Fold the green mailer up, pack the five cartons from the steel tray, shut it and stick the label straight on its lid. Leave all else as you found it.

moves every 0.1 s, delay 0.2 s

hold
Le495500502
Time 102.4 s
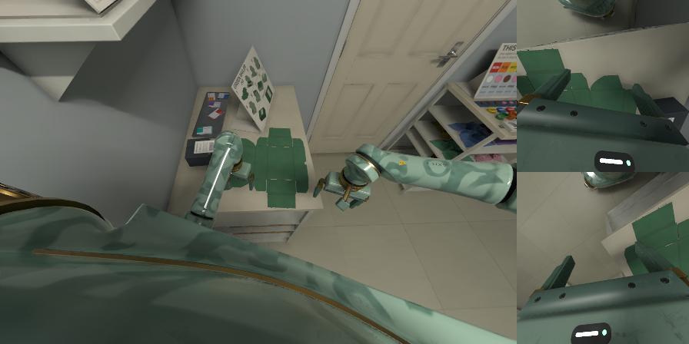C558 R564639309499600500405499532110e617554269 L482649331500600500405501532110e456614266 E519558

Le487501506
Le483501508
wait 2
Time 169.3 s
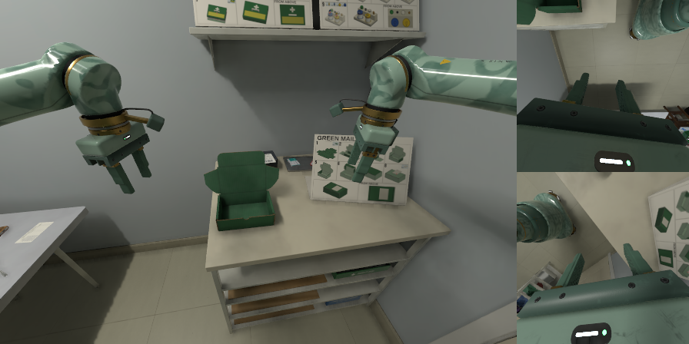C534 R563564346495600502528499596072e603514283 L432564333499600501490500401049e383524283 E506534

R500497500e500497500
L500499500499500500500
R500499500
hold
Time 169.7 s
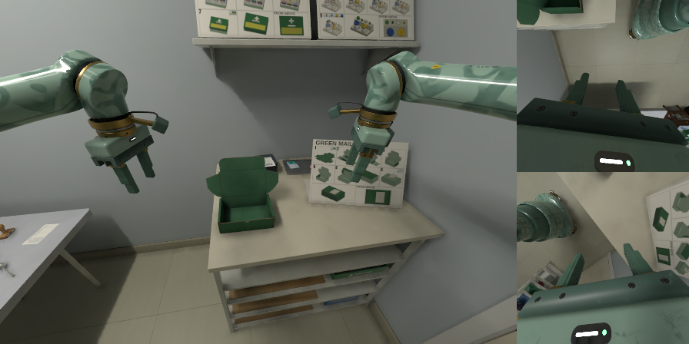C534 R563566348495600502528500596072e603515284 L432566335499600500490500401049e383525284 E506534

hold
B500499502
L500499500 B500495507
B500489514
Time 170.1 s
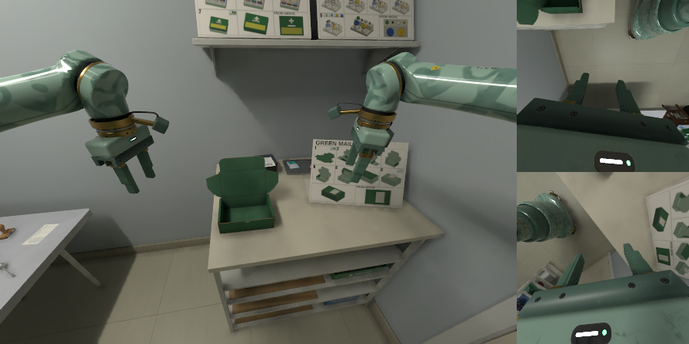C534 R563566348495600502528499596072e603515284 L432566335499600500490500401049e383525284 E506534

B500482522
B499476530
B499471538
B500466545
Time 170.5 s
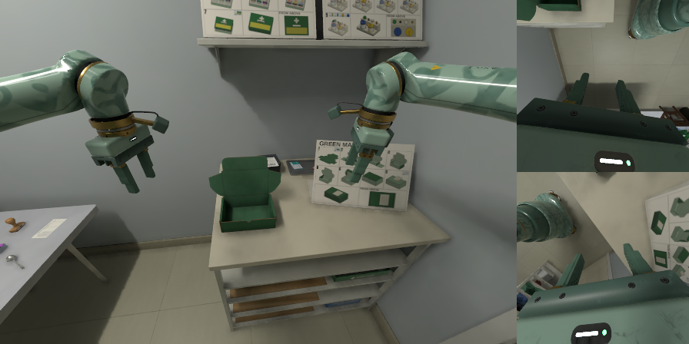C534 R564566348495600502528499596072e603515285 L432566335500600500490500401049e384525282 E506534

B501461551
B501456558
B501452563
B501448568
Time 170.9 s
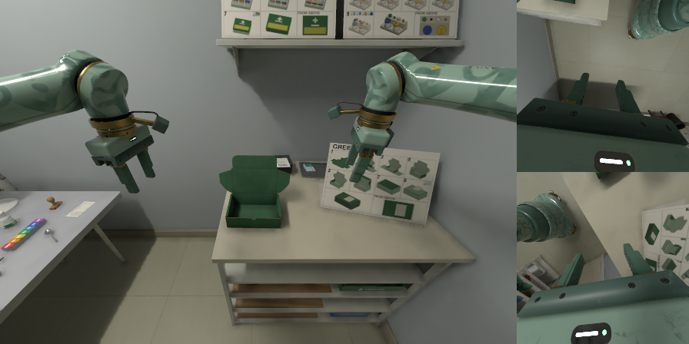C534 R563566348495600502528499596072e603515284 L432566335500600500490500401049e383525284 E506534

B502445572
B502442576
B502440579
B502438581
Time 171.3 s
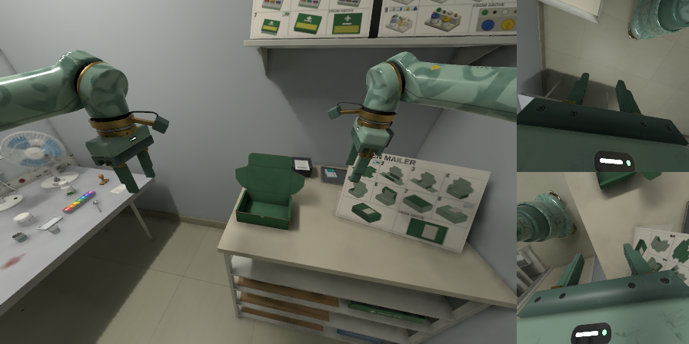C534 R563566348495600502528499596072e603515284 L432566335500600500490500401049e383525284 E506534

B502437582
B503437582
B503437582
B502438582
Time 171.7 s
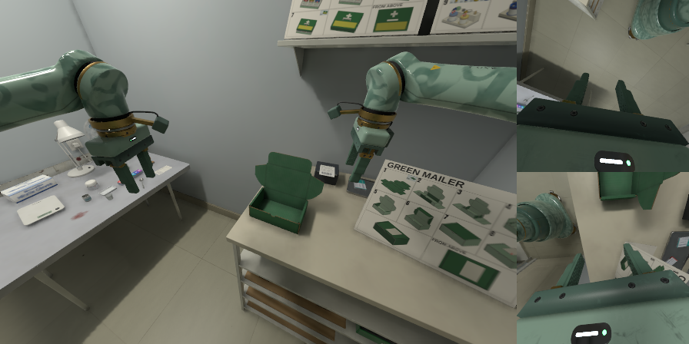C534 R563566348495600502528499596072e604515287 L432566335500600500490500401049e385525280 E506534

B502439580
B502441578
B502444574
B502446570
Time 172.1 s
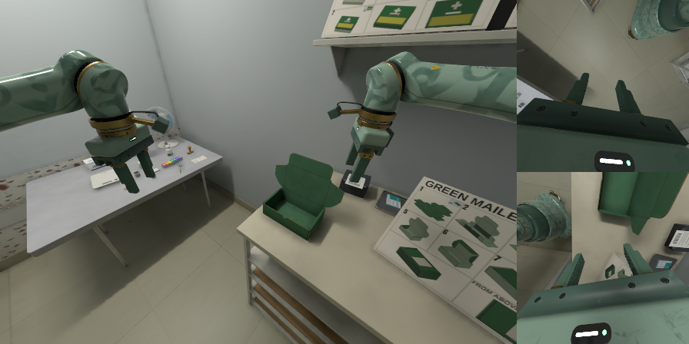C534 R563566348495600502528499596072e604515287 L432566335500600500490500401049e384525280 E506534

B501449566
B501454561
B501459554
B500463548
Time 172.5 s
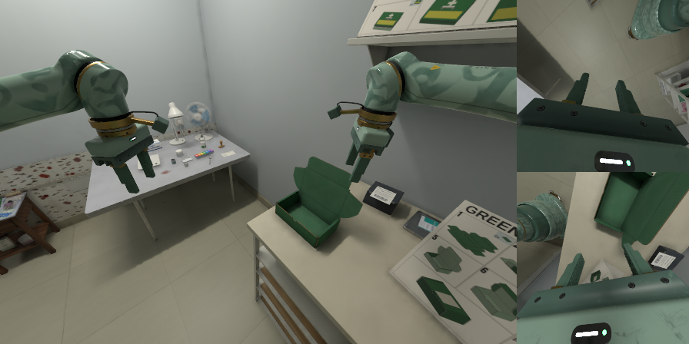C534 R563566348495600502528499596072e603515286 L432566335499600500490500401049e384525281 E506534

B500468542
B500473535
B500479527
B499485519
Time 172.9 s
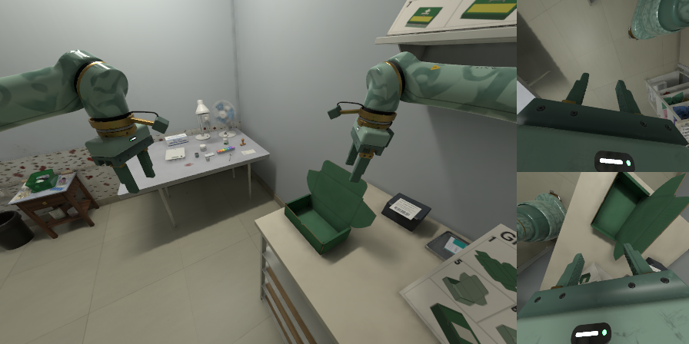C534 R563566348495600502528499596072e603515285 L432566335499600500490500401049e383525283 E506534

B499492511
hold
hold
hold
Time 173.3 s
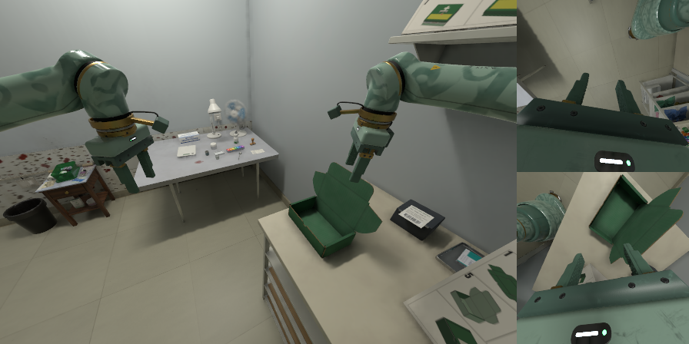C534 R563566348495600502528499596072e602515284 L432566335499600500490500401049e383525284 E506534

hold
hold
hold
hold
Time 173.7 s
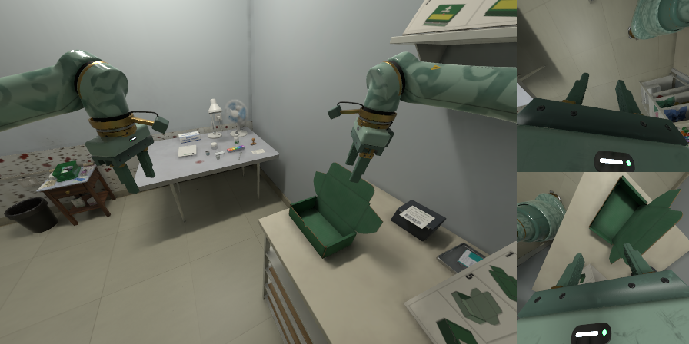C534 R563566348495600502528499596072e602515284 L432566335499600500490500401049e383525284 E506534

R510500497501509502500
R522500494503518504500
R540501489504522504500
R555502484503522504500
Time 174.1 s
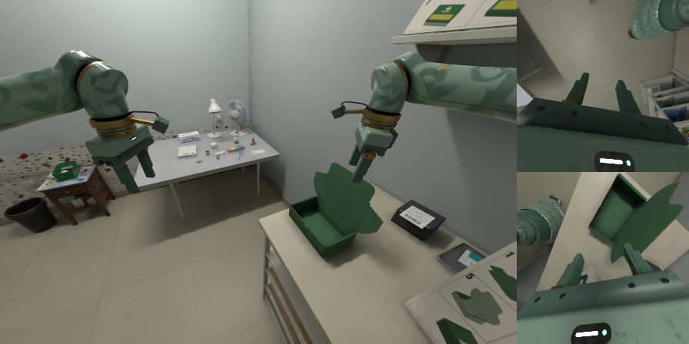C534 R570566346493600506544498590072e608516281 L432566335499600500490500401049e383525284 E506534

R569503480503522505500
R577503477503522504500
R582504474503522504500
R582505474503522504500
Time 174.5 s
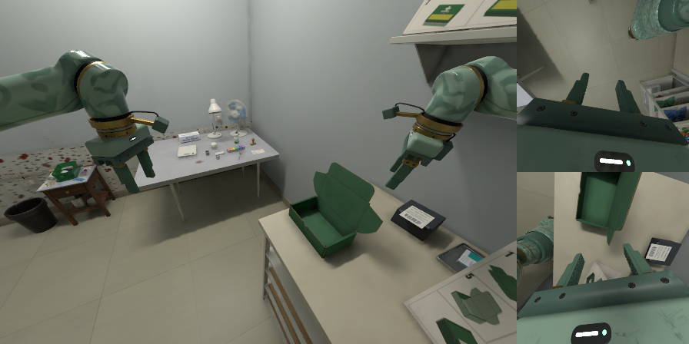C534 R596567339490599513568497573072e625522264 L432566335500600500490500401049e383525284 E506534

R578505475503522504500
R572507475502522503500
R568511475501523501500
R567515475499524500500
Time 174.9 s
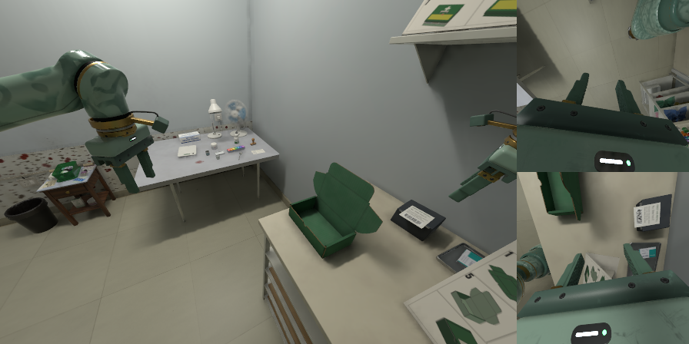C534 R633570327489597522590500543072e636530246 L432566335499600500490500401049e383525284 E506534

R566521475498525499500
R564527474498524499500
R558532473499524499500
R551536473499524498500
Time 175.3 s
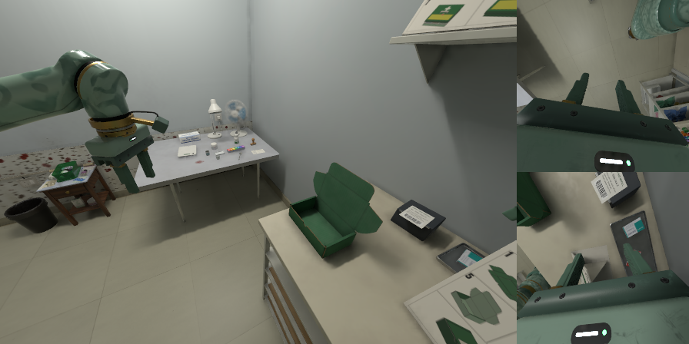C534 R657579318496597522599501513072e639536237 L432566335499600500490500401049e383525284 E506534

R541541473499519498500
R532548473500513499500
R526562471500508499500
R523572470500504499500
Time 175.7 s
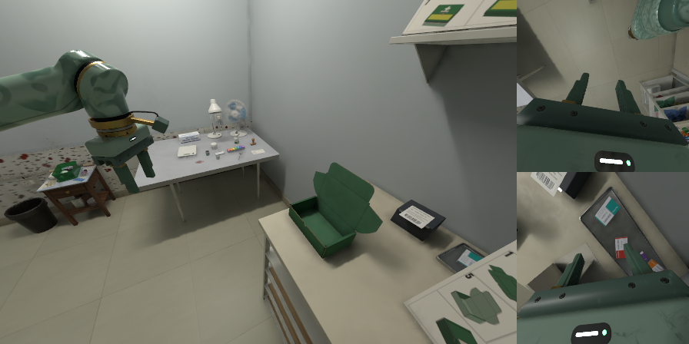C534 R677600305503598522599501483072e640542231 L432566335499600500490500401049e383525284 E506534

R519571473501502499500
R515562478501502499500
R509540486501502499500
R504519494
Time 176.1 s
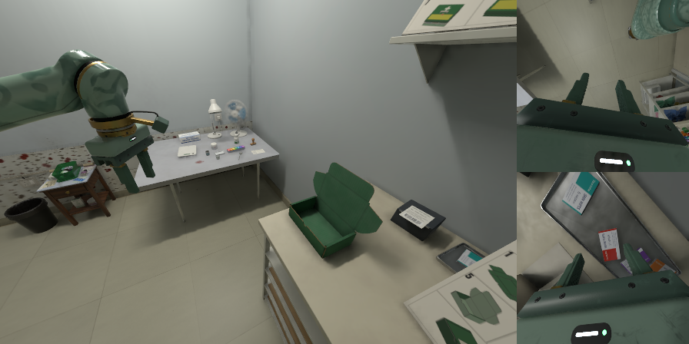C534 R684626296504598521598500479072e640548229 L432566335499600500490500401049e383525284 E506534

R501507498
hold
hold
hold
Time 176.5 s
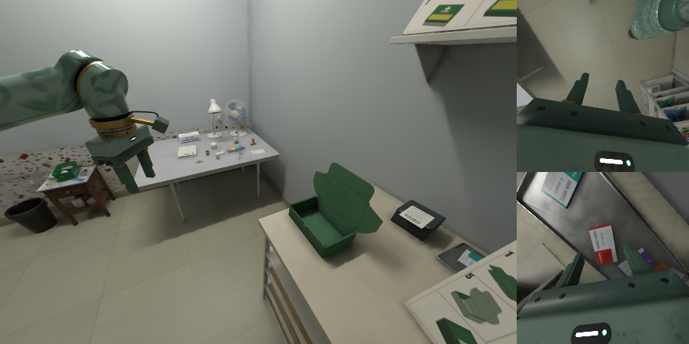C534 R685632294505597522597500478072e640549230 L432566335499600500490500401049e383525284 E506534

R499515501
R499530502
R500533502
R501528501
R500517500500500499500
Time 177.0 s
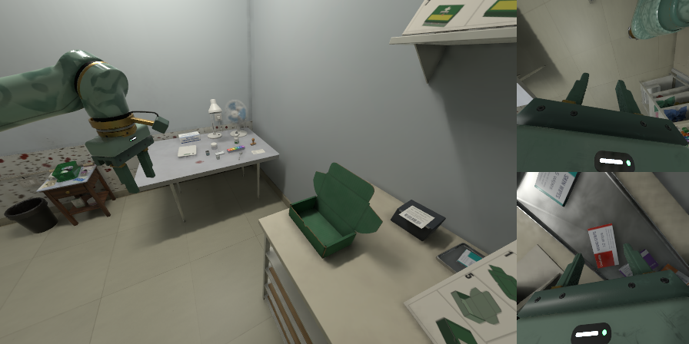C534 R685640294505597522597500478072e639552236 L432566335499600500490500401049e383525284 E506534

R500506500
hold
hold
hold
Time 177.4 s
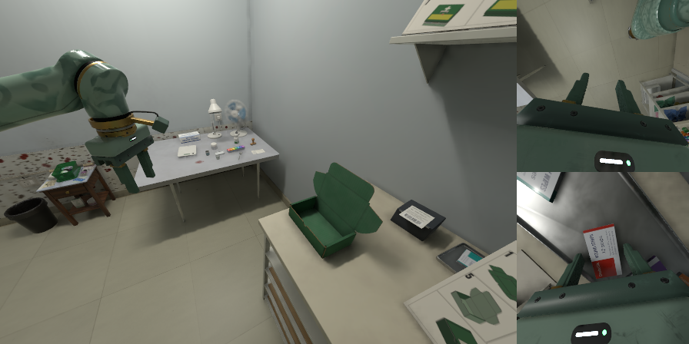C534 R685646295505597522597500477072e639555239 L432566335499600500490500401049e383525284 E506534

R500500500500500500473
hold
hold
hold
R500494499
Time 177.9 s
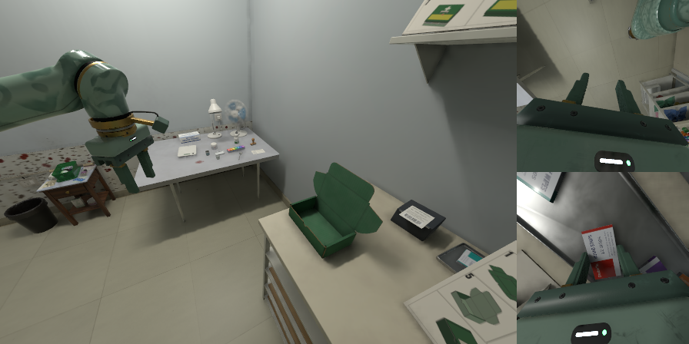C534 R685646295505597522597500478049e639555239 L432566335499600500490500401049e383525284 E506534

R500482499
R500472499500501500500
R500469500
R500477500
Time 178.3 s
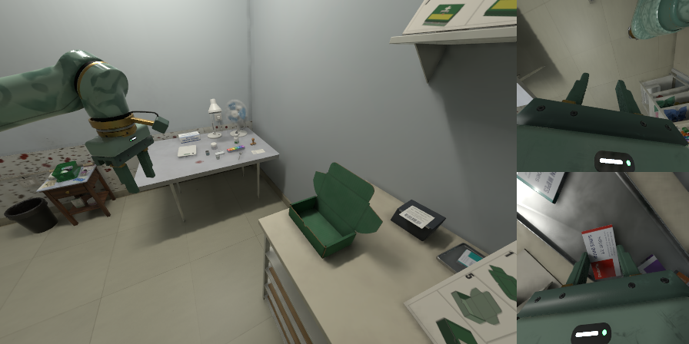C534 R685640295506597522597499477049e640551235 L432566335499600500490500401049e383525284 E506534

R500489500
hold
hold
hold
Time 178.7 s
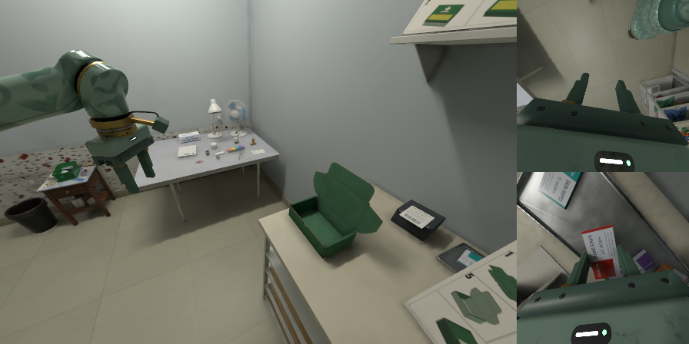C534 R685633295506597522597500477049e640550232 L432566335499600500490500401049e383525284 E506534

R496485505500499500500
R493467511500498500500
R488446517500497501500
R483431522499497501500
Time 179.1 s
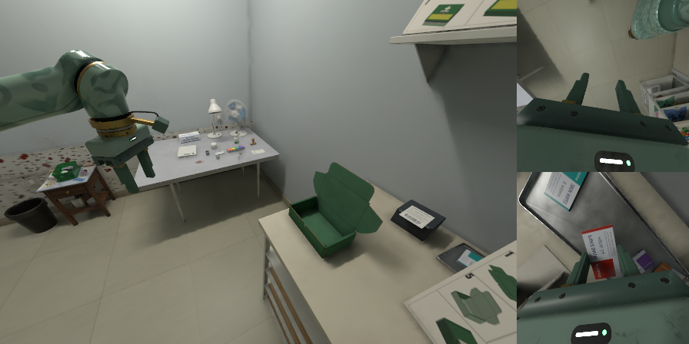C534 R684627297505597522598499479049e640548230 L432566335499600500490500401049e383525284 E506534

R480426526499498501500e500485505
R477428527499497501500e499482513 Le501499500
R471438525498495501500e498483516
R465449523497493500500e496485517
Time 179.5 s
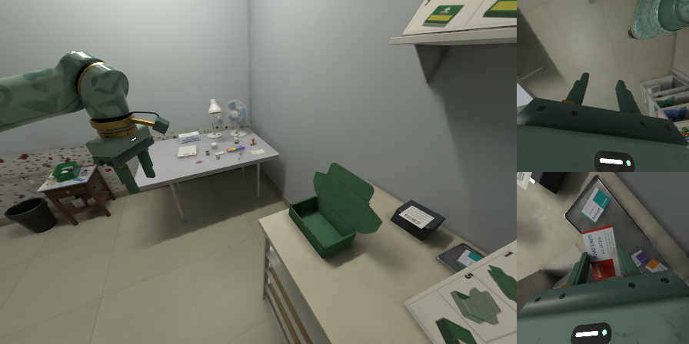C534 R674594309504598522599500484049e640542231 L432566335499600500490500401049e383525284 E506534

R454455522497491500500e496483516
R444458521496490501500
R437465519496489501500
R435475517496490501500
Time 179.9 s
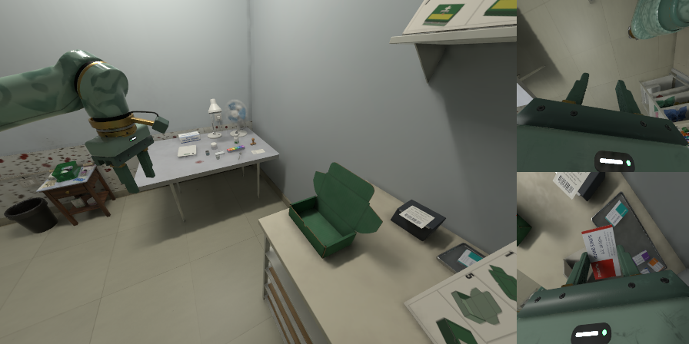C534 R657576316502598518600499495049e639535237 L432566335499600500490500401049e383525284 E506534

R435489514497491501500
R435501512498491501500
R434510510500492501500
R432517509500493501500
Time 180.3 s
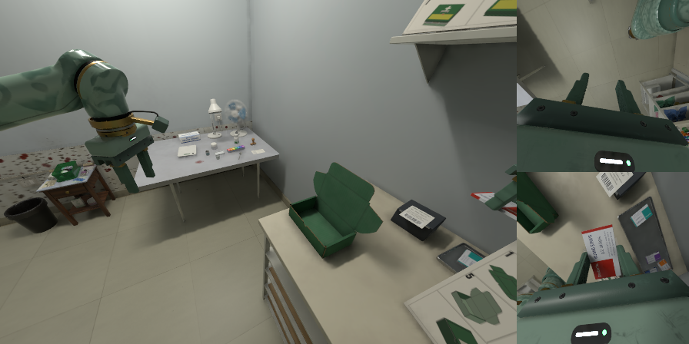C534 R626571323500599514599499510049e637530244 L432566335499600500490500401049e383525284 E506534

R432521508500493502500e492497522
R433523509500493502500
R431526509500493501500
R429529509500493501500
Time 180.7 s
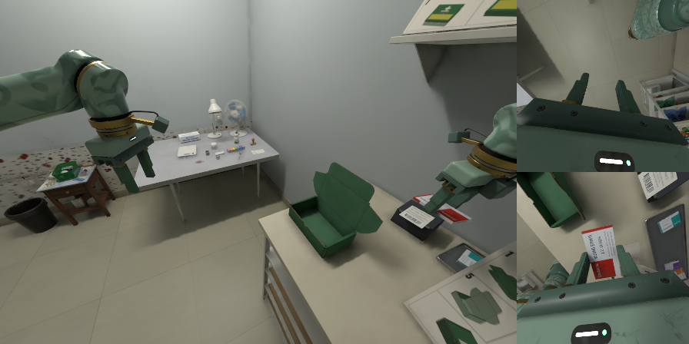C534 R602578326498599514598499519049e633530253 L432566335499600500490500401049e383525284 E506534

R431531510500493501500
R437534512500493501500
R451537517501494501500
R466538525502494502500
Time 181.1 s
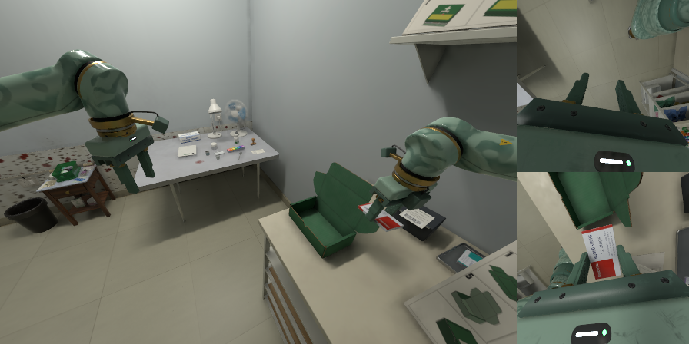C534 R573591331497599513596499528049e624532271 L432566335499600500490500401049e383525284 E506534

R478539541503494502500
R485540555504495502500
R489543559505495502500
R491547555505495501500
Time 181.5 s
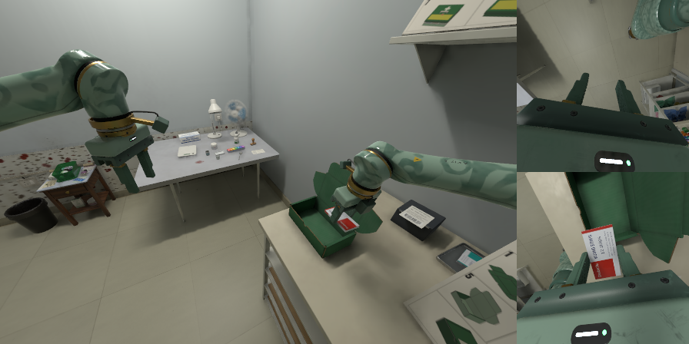C534 R562610351493599516593500537049e612541285 L432566335499600500490500401049e383525284 E506534

R494554536505496501500
R497560516504497501500
R500559504
R500551500
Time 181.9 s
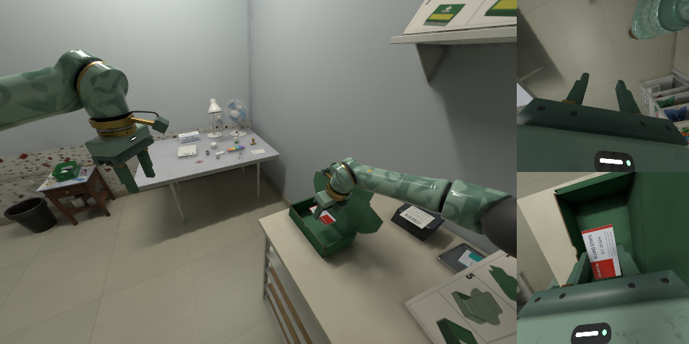C534 R560633364491598520591500542049e599556292 L432566335499600500490500401049e383525284 E506534

R500535499
R499520499
R500509499
hold
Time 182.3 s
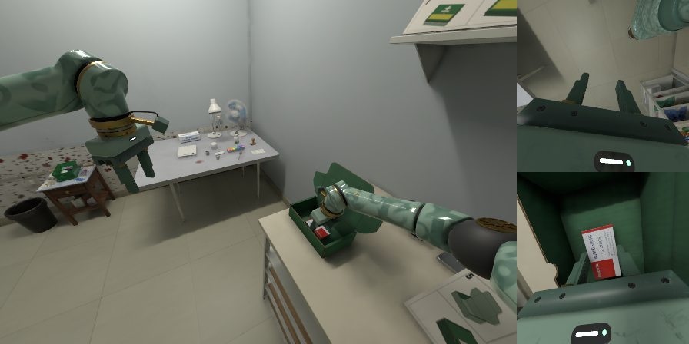C534 R560646364491597520591500542049e594565292 L432566335499600500490500401049e383525284 E506534

hold
hold
R500501499500500499523
hold
R500501499500500500500
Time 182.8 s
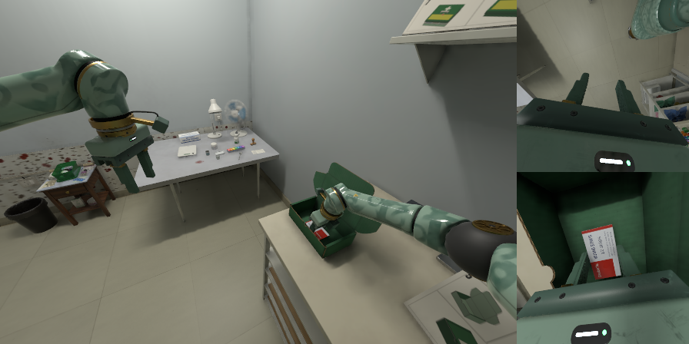C534 R560646364491597520591500541063e594566292 L432566335499600500490500401049e383525284 E506534

R500501500
R500487500
R500462500
R500442498500501500500
